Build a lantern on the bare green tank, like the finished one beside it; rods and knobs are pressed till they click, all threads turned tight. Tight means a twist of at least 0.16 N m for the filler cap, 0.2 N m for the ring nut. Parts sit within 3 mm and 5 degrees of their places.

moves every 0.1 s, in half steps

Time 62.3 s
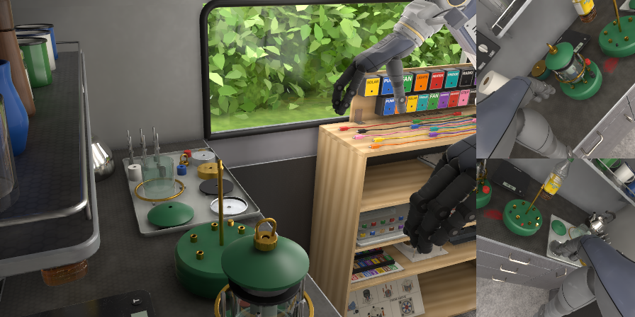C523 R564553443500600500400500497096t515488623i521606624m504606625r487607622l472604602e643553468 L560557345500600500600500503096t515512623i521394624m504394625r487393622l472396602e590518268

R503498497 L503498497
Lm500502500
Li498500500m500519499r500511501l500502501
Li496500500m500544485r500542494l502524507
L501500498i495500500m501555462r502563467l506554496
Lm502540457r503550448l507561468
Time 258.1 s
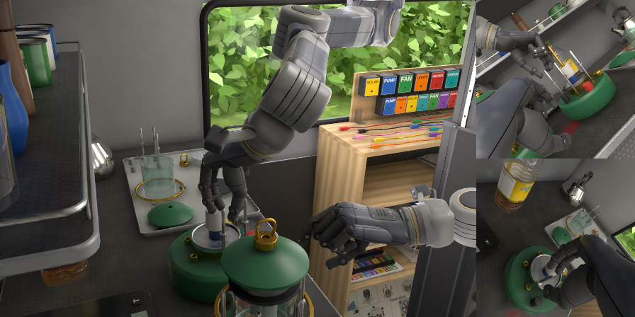C523 R495579396497600503434496575023t515528624i524566626m506566625r490542560l478540554e530519450 L533600395436577507576564492029t515484624i515423625m506456574r490460566l479461559e658568362

R524476491r500499502l500500503
R528492491r500500502l500500502
R520500496
R507504503r500500502
R500506504r500500502l500500501
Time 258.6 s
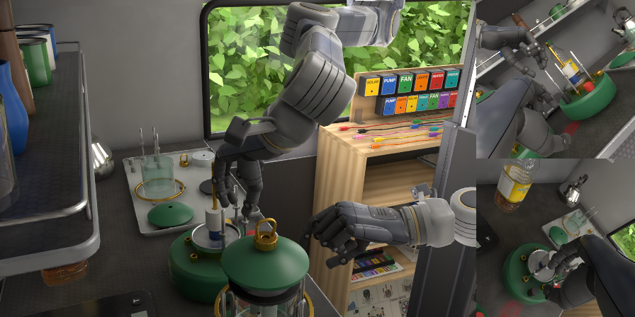C523 R500576394496600505434494575024t515527624i524566626m506567625r490541564l478540558e532519447 L533599394436577507576564492029t515484624i515423625m506456574r490460566l479461559e658567362

R498508504
R501516503
R503522503r500499501l501499501
R505530502i500501500
R504536502
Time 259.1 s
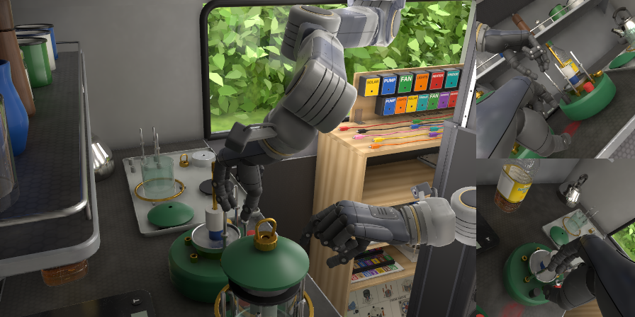C523 R499578394494600505435493575021t515527624i523560624m506567625r490540566l479539560e533520447 L533599395436576507576564492029t515484624i515423625m506456574r490460566l479461559e658567362

R502534501i501507502
Ri501506502
Ri501507503
Ri501507503
R504528502i501507503
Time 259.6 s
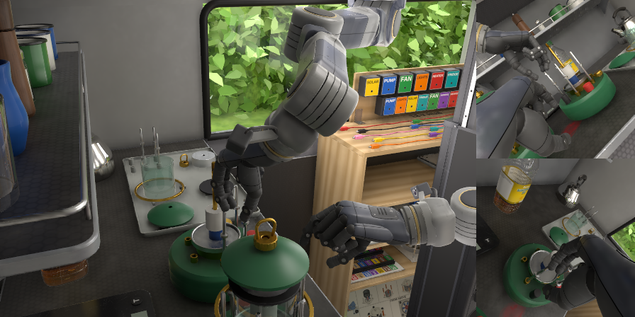C523 R499579394493600505435491576023t515527624i523564623m506567625r490540566l479539560e534521446 L533599395436576507576564492029t515484624i515423625m506456574r490460566l479461559e658568362

R503514503i501508504
R501496503
R500486504i501506502
R499474506
R501448512499498497500i500497499
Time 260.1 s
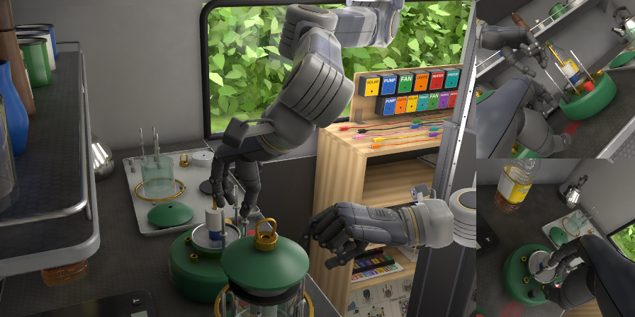C523 R499576393496600505434493575027t515527624i525572627m506567625r490540566l479539560e532519447 L532600394436577507576564492029t515484624i515423625m506456574r490460566l479461559e658567362

R499428522498496499500i499495498e477456520
R487420542500486500500e455442550
R476418562500474500500e441426581
R468428584500468500500i500499500e438420606
R462444602501464498500e443432625
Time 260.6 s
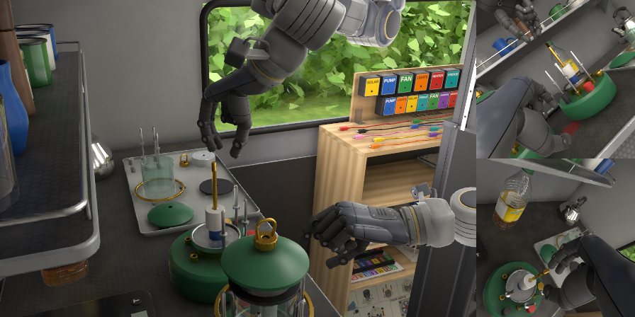C523 R494555406495600504422493562024t515527624i524567625m506567625r490540566l479539560e519501466 L533599394436577507576564492029t515484624i515423625m506456574r490460566l479461559e658567362

R462458608501460498500e453448637
R463470610500460500500e463468644
R459480613502460501500e469498649
R458484615503460499500e474534653
R456490614501460498500e486558654
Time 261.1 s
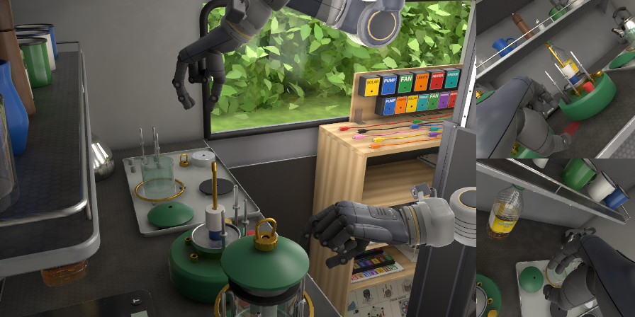C523 R483547434494600502405493531024t515527624i524566625m506567625r490540566l479539560e508496507 L533599395436577507576564492029t515484624i515423625m506456574r490460566l479461559e658567362

R456496616500462500500e505564652
R456500616500462500500e525568648
R456502614500460500500e542568638
R458506615499460502500e559564626
R458510615499462502500e570554611
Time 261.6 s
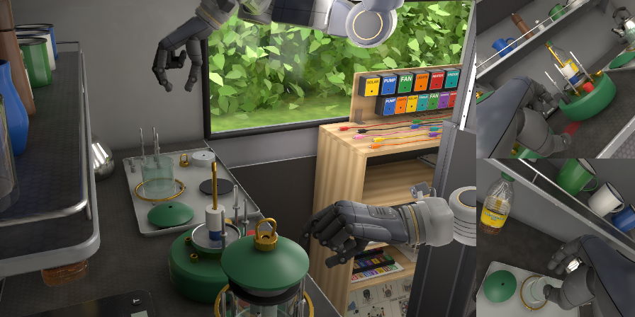C523 R469547468493600499401493490024t515527624i524566625m506567625r490540566l479539560e517514547 L533599395436577507576564492029t515484624i515423625m506456574r490460566l479461559e658567362

R458514615500462500500e572552592
R457516612502460501500e569550571
R457520612502460501500e560548552
R458524611500460500500e550548536
R459528609499460502500e535544520
